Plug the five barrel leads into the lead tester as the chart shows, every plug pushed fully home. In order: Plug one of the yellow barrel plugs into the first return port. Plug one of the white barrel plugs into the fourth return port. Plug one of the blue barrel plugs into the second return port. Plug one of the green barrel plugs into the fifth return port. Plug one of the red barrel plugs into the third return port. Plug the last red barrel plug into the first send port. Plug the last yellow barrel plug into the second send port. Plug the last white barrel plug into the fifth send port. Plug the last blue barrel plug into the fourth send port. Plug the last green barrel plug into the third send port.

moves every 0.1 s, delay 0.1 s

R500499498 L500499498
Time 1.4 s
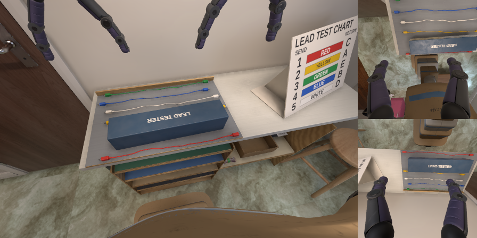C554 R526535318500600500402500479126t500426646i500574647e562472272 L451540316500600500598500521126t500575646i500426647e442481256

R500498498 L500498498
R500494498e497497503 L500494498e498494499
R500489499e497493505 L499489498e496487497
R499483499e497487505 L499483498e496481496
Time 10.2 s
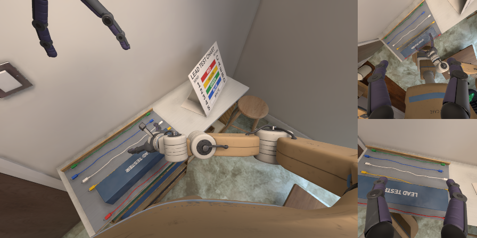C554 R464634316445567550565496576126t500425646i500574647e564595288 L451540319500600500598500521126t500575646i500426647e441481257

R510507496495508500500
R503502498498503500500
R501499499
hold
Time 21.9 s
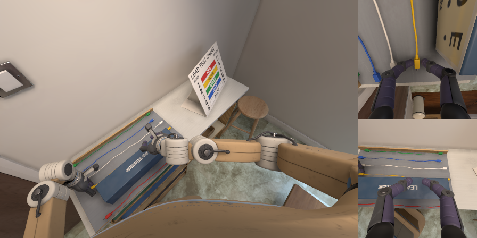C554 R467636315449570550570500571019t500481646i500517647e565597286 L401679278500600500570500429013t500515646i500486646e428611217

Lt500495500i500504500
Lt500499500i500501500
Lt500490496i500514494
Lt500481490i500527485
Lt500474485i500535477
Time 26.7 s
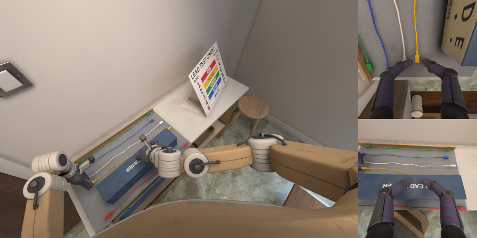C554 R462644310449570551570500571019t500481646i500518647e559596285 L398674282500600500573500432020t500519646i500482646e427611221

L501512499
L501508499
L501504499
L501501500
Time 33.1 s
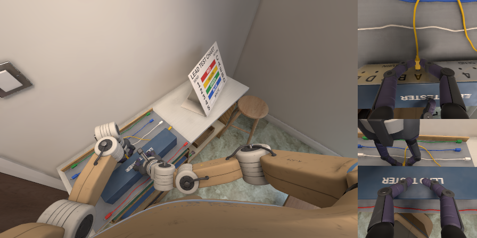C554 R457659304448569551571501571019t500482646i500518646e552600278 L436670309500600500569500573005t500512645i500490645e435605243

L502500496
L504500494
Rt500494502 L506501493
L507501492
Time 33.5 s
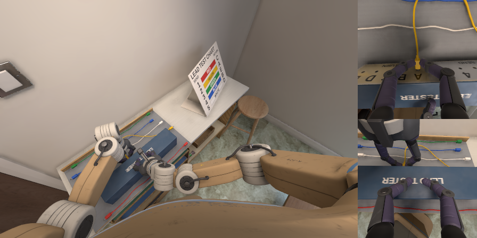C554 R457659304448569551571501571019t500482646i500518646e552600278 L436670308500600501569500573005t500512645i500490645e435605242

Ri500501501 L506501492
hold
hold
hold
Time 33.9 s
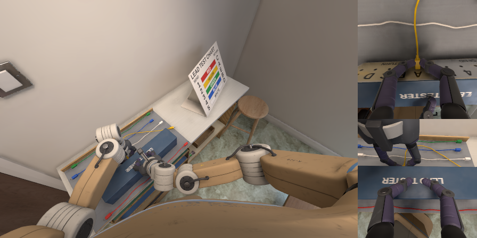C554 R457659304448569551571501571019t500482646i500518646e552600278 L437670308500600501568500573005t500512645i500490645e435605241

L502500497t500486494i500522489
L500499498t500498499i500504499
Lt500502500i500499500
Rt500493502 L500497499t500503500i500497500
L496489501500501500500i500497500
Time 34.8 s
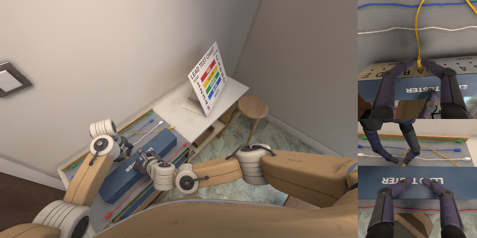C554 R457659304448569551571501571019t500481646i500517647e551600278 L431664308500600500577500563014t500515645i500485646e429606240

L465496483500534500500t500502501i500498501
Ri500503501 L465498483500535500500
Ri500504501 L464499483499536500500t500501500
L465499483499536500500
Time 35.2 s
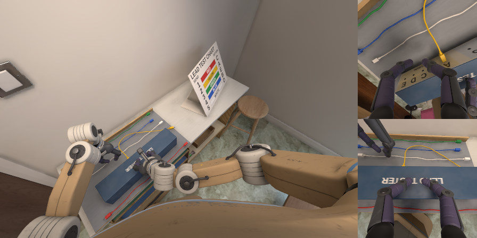C554 R457659305448569551571500571019t500481646i500517647e552600279 L417662302500600501598500519019t500518646i500482647e425608234

L466498482500536500500
L467500482500535500500
L467503483500536501500
Ri500504502 L469510485500536501500
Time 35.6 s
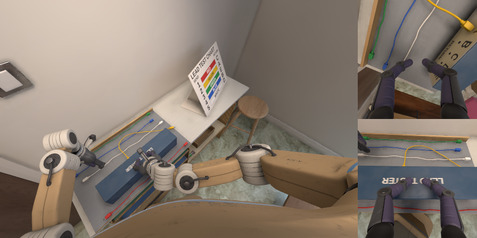C554 R457659305448569551571501571019t500482646i500518646e552600279 L403662294501600500595500469019t500518646i500482647e424609230

L472516486500535500500
Rt500493503 L476519487500532500500
L480516489500528501500
L485512491500521501500
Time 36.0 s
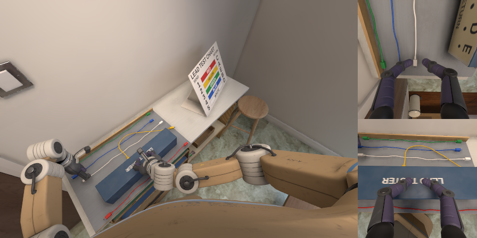C554 R457659305448569551571501571019t500482646i500518646e552600279 L392669289500600500570500428019t500518646i500482647e423609229

L491507494500512500500
L497503497500505500500
L499500499
hold
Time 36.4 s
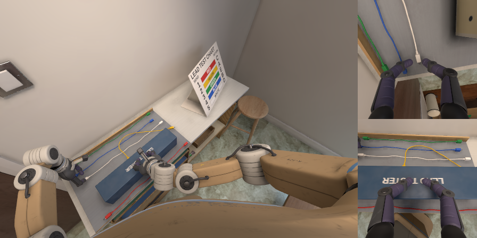C554 R457659305448569551571501571019t500482646i500518647e552600279 L389672287500600500557500418019t500518646i500482647e422609228

hold
L500504499500494500500
Rt500492502 L500510498500489500500
L500514498501488500500
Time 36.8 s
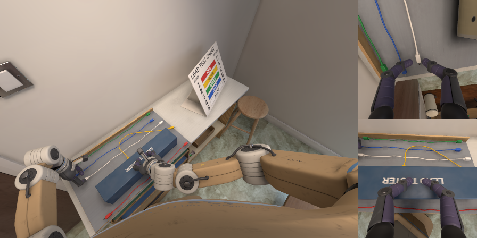C554 R457659305448569551571501571019t500482646i500518647e552600279 L389674287500600500563500422019t500518646i500482647e421609228

L501514498501491500500
L501511499
Rt500493502 L500506499
L500502500
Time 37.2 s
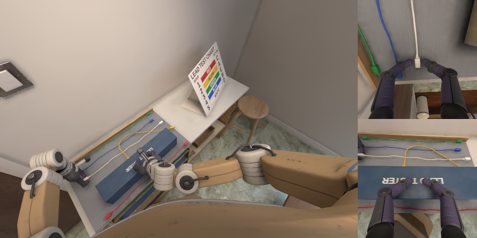C554 R457659305448569551571501571019t500482646i500518646e552600279 L389679287500600500569500428019t500518646i500483647e421609228

Li500499500
Ri500504502
hold
Lt500496500i500504500
hold
L500501499t500496500
Lt500496500i500504500
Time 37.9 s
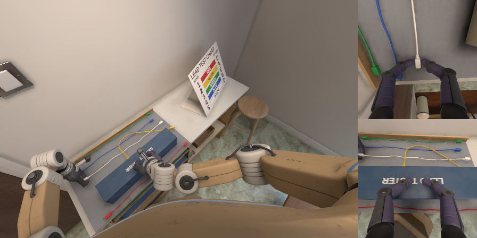C554 R457659305448569551571501571019t500482646i500518646e552600279 L389679287500600500569500428013t500515646i500486646e421609228

Ri500505502 Lt500496500i500504500
Rt500494502 Lt500496500i500504500
Lt500499500i500501500
Lt500490495i500515493
Lt500481490i500528484
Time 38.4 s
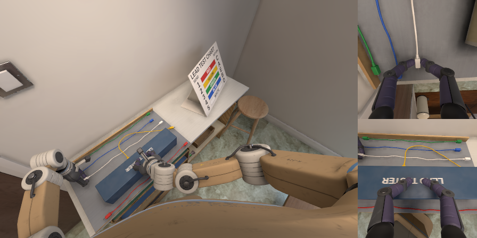C554 R457659305448569551571501571019t500482646i500518646e551600279 L389679287500600500569500428010t500514646i500488647e421609228

Lt500475486i500535477
Li500534478
hold
Li500534479
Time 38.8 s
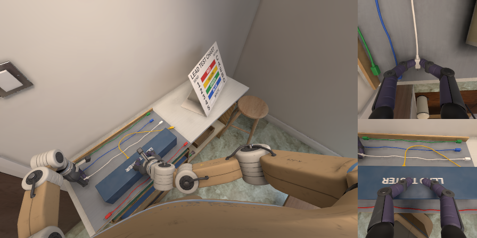C554 R457659305448569551571501571019t500482646i500518646e552600279 L389680287500600500569500428005t500512645i500490645e421609228

hold
L500497499
L500486499
Ri500505502 L501474500500498500500
L505468501500490500500
Rt500494502 L509470503500480500500
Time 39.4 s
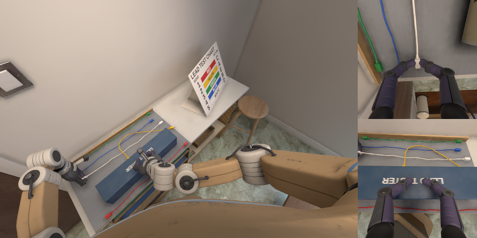C554 R457659305448569551571500571019t500482646i500518646e552600279 L389673287500600501571500429005t500512645i500490645e423609228

L513476504499471500500
L515484505499465500500
L516488505500463500500
L517489505500462500500e503499501
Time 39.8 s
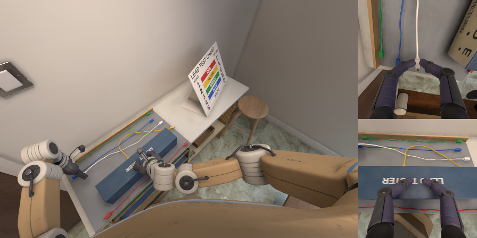C554 R457659305448569551571500571019t500482646i500518646e552600279 L394664289500600500594500465005t500512645i500490645e423609227

Ri500506503 L519492506500463500500e503499501
L522496507500463500500e501500501
L524499507500462499500
L524500506500462499500
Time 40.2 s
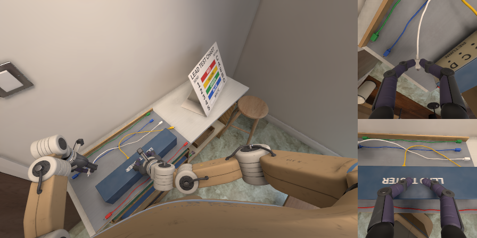C554 R457659305448569551571500571019t500482646i500518647e551600279 L402662291499600500598501518005t500512645i500490645e424609228

Ri500506502 L525501506500462499500
Rt500495501 L524503505500465500500
L522509502501473500500
L518515497501482500500
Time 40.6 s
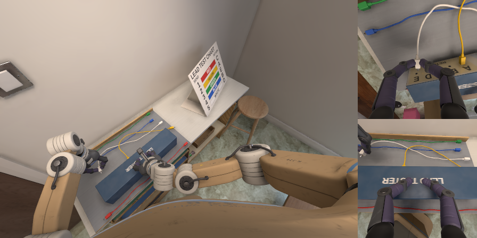C554 R457659305449569551571500571019t500482646i500518646e551600279 L412663294500600500577500564005t500512645i500490645e425609228

Rt500495502 L513516494500491500500
L508512494500497500500
L504507496
Rt500495502
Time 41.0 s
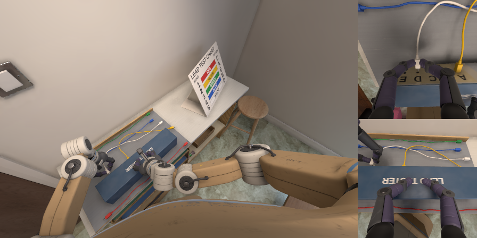C554 R457659305448569551571500571020t500482646i500518646e551600279 L417670292500600500568500573005t500512645i500490645e427610226

Ri500506503
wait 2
L500499498
L502499496
L504499494
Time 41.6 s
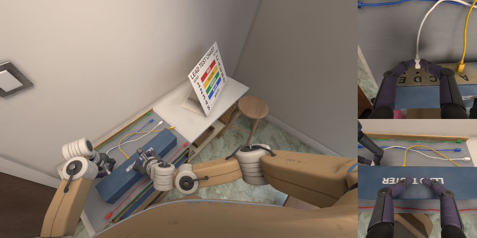C554 R457659305448569551571500571019t500482646i500518647e551600279 L417670292500600500569500573005t500512645i500490645e427610226

L505500494
L504500496
hold
hold
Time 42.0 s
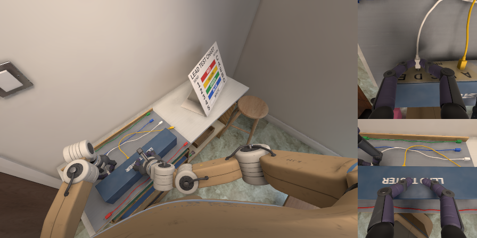C554 R457659305449569551571500571019t500482646i500518647e551600279 L419670291500600500569500573005t500512645i500490645e427610224

L503499496
L506500494
L507501493
L507501493
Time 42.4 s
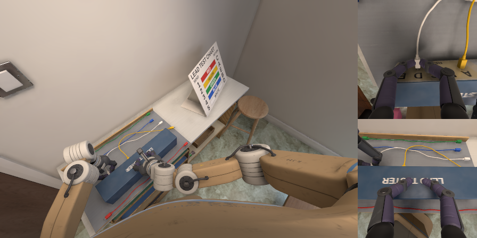C554 R457659304449569551571500571019t500482646i500518647e552600279 L419670290500600501569500573005t500512644i500490645e427610223

L507501493
hold
hold
hold
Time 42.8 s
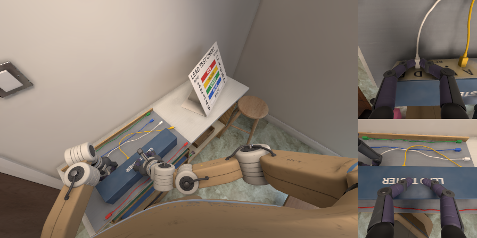C554 R457659304449569551571500571020t500482646i500518647e552600278 L420670289500600501569500573005t500512644i500490645e428611222

hold
L502499498t500483492i500527485
L500499499t500494498i500510496
L500498499t500501500i500499500
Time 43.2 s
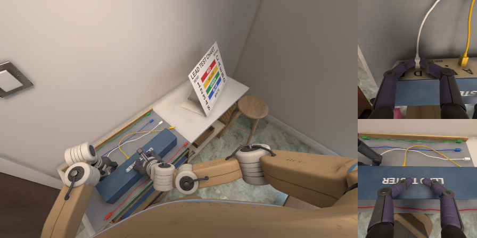C554 R457659304449569551571500571020t500482646i500518647e552600279 L420670289500600501569500573006t500512645i500489645e427610222

Ri500505502 L500496500t500503500i500497500
Rt500496502 L496488503500501500500i500497500
L489479506500505500500
L479480505500515500500i500497500
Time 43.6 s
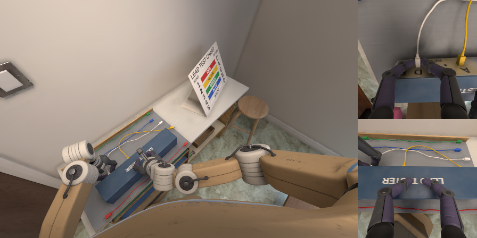C554 R457659305448569551571500571020t500482646i500519647e551600279 L418666290500600500571500571012t500515645i500486646e425610224

L471486502500526500500t500502500i500497500
L467493499500534500500t500503501i500497501
L465496498500538500500
Rt500495501 L464498498500538501500i500498501
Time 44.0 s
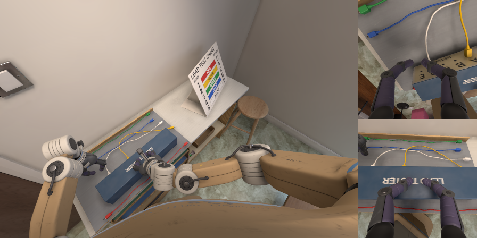C554 R457659305448569551571501571020t500482646i500519647e552600279 L405662291501600500594499534018t500518646i500483646e424610226

L463498498500539501500i500499500
L464499497500539501500
R502507499 L466500497500539500500
L466507498500539500500
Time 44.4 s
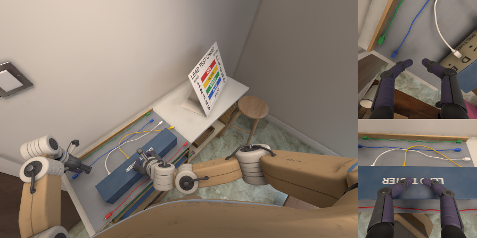C554 R457659305448569551571500571020t500482646i500518646e552600279 L390663289500600500598500479019t500518646i500482646e422609230

L468514500500537501500
L471519501500535501500
Rt500495502i500504502 L476519501500530501500
L483514500501522500500
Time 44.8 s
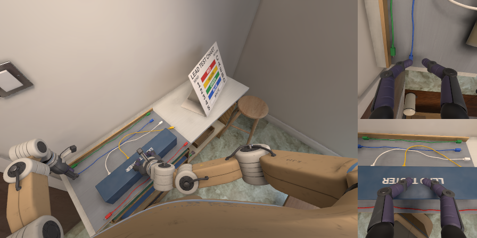C554 R457659304449569551571500571020t500482646i500518647e552600279 L378670290500600499576500435019t500518646i500482646e416607234

L490508499501513500500
L495503500501506500500
L499500500
hold
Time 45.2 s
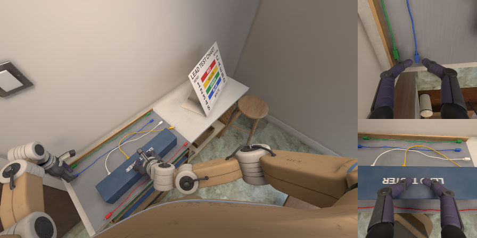C554 R457659304448569551571500571020t500482646i500518647e552600279 L375672290501600500567500426019t500518646i500482646e413606235

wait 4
L501499499
hold
Ri500503502
hold
hold
L500504500500498501500
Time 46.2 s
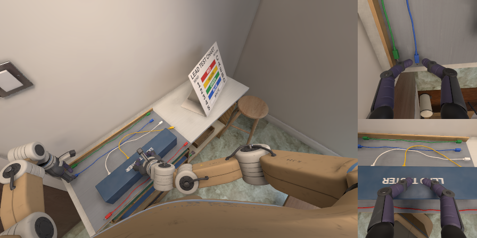C554 R457659304448569551571500571020t500482646i500518647e552600279 L376672290500600500568500426019t500518646i500482646e414606235

L500509500500496501500
L500513499500496500500
L500514499500497500500
L499511499
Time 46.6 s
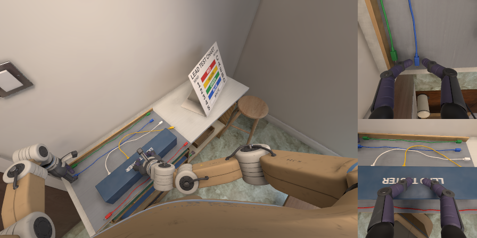C554 R457659304448569551571500571020t500482646i500518647e552600279 L375678290500600500571500430019t500518646i500482646e412605235

L500507500
hold
hold
Lt500496500i500504500
hold
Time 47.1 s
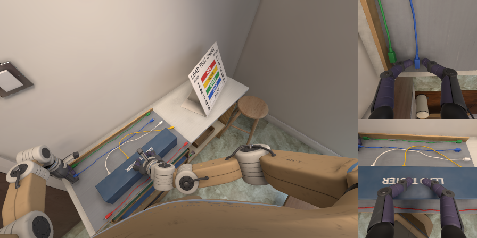C554 R457659305448569551571500571020t500482646i500518647e552600279 L375679290500600500572500430019t500518646i500482646e412605235

Lt500496500i500504500
Lt500496500i500504500
Ri500503502 Lt500496500i500504500
Lt500495500i500504500
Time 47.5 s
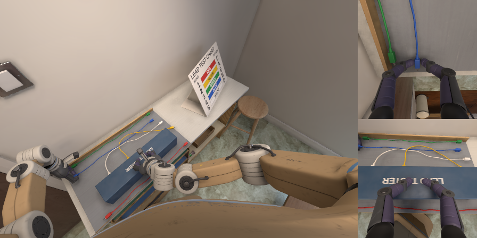C554 R457659305448569551571500571020t500482646i500518647e551600279 L375679290500600500572500430011t500514646i500487646e411605235

Lt500499500i500501500
Lt500490496i500514494
Lt500481490i500528485
Lt500474485i500535477
Li500534478
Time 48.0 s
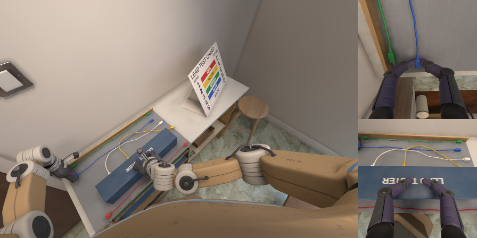C554 R457659305448569551571500571020t500482646i500518647e552600279 L375680290500600500572500430006t500512645i500490646e412605235

Lt500476487i500535478
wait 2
L500498499
L500486499
L502473500500498500500
L510468502500490500500
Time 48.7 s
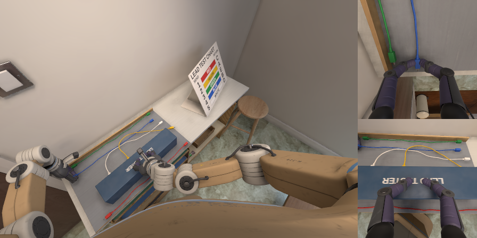C554 R457659304448569551571500571020t500482646i500518647e552600279 L375676290500600500572500430005t500511645i500490646e413606235

L518471505500481500500
L526476508500472500500
L531482509499466500500
L534487510499463499500
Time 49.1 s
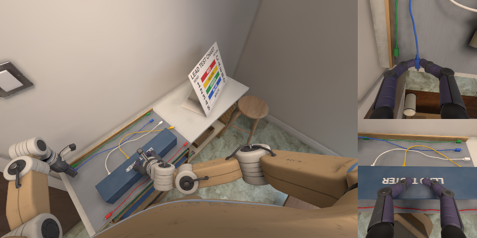C554 R457659305448569551571500571020t500482646i500518647e552600279 L383666293499600501589501455005t500511645i500490646e418607234

Rt500496501 L536489510500463499500
L540493512500463500500
L544497514500463500500
L547499515500463500500
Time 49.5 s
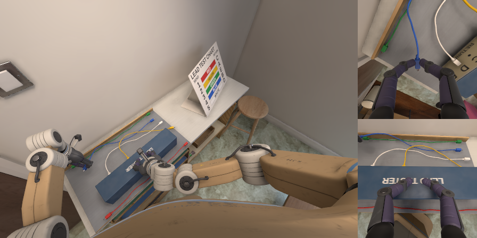C554 R457659305449569551571500571020t500481646i500518647e552600279 L398662298499600500600501506005t500511645i500490646e422607234

L549500516500463500500
L549501515500463500500
L547502514501465499500
L539508507501473499500
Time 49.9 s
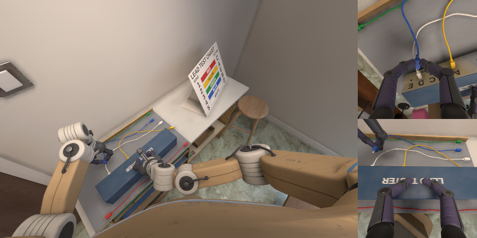C554 R457659304449569551571500571020t500481646i500518647e551600279 L418663304499600500583501555005t500511645i500490646e426606239

L529515501500482500500
Ri500504501 L517516496500492500500
L509512495
L503506496
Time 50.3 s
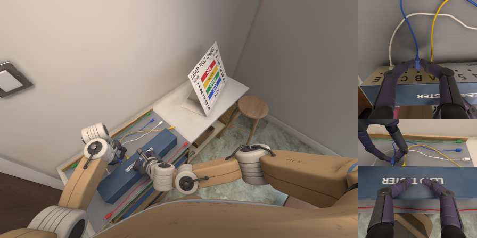C554 R457659304448569551571500571020t500481646i500518646e551600278 L428669305500600500569500573005t500511645i500490646e431606239

Rt500497502
hold
Rt500501500i500497500 L500499499
Rt500505498i500491497
Rt500506498i500488497
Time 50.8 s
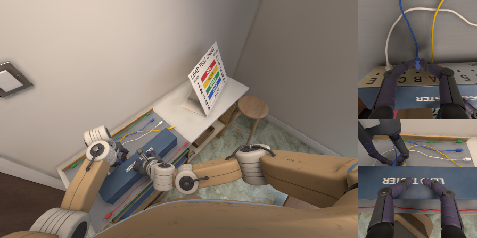C554 R457659304448569551571501571020t500482646i500519646e551600279 L429670304500600500569500572005t500511645i500490646e432606239

Ri500489497
L502499497
Rt500495502i500509503 L504499496
Rt500494502i500510503 L505500495
